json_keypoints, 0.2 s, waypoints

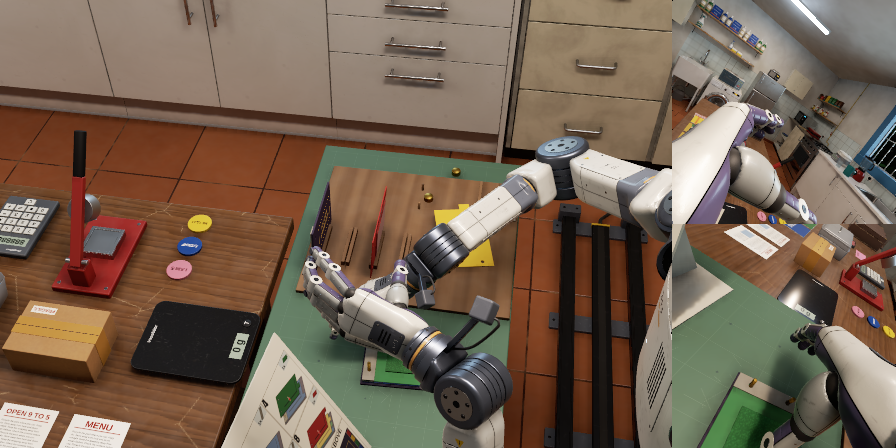R 549 -168 70, 0 20 -98, 100 6 1, 96, tips 15 -27 114, 21 119 116, 4 118 118, -13 118 115, -28 112 97. L 532 29 487, 38 -92 -11, -88 -33 -34, 96, tips 15 12 123, 21 -106 124, 4 -106 125, -13 -107 122, -28 -104 102. Base. Camera 378 761 1304, 17 -69 -71, -98 -20 -4
{"right": {"points": [549.2, -191.4, 188.0, 491.6, -171.3, 69.5, 607.4, -164.2, 71.2], "thumb": [14.9, -26.7, 114.3], "index": [20.9, 119.2, 116.2], "middle": [4.1, 118.0, 118.4], "ring": [-12.5, 118.0, 115.3], "little": [-28.5, 112.0, 96.8]}, "left": {"points": [486.2, 139.6, 499.6, 481.2, 10.4, 467.1, 583.3, 48.5, 506.9], "thumb": [15.0, 12.0, 123.1], "index": [21.1, -105.6, 124.2], "middle": [4.0, -106.2, 125.3], "ring": [-12.6, -106.9, 121.5], "little": [-28.1, -104.4, 102.2]}, "base": [0.0, 0.0, 0.000]}

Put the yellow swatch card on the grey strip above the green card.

{"right": {"points": [531.8, -232.3, 187.6, 475.1, -219.3, 67.7, 590.6, -209.2, 70.2], "thumb": [14.9, -20.9, 118.1], "index": [20.9, 112.8, 120.0], "middle": [4.1, 113.9, 120.9], "ring": [-12.5, 113.3, 118.3], "little": [-27.7, 109.3, 98.7]}, "left": {"points": [485.8, 139.1, 499.8, 480.9, 10.0, 467.2, 582.9, 48.1, 507.1]}, "base": [0.0, -0.1, 0.000]}
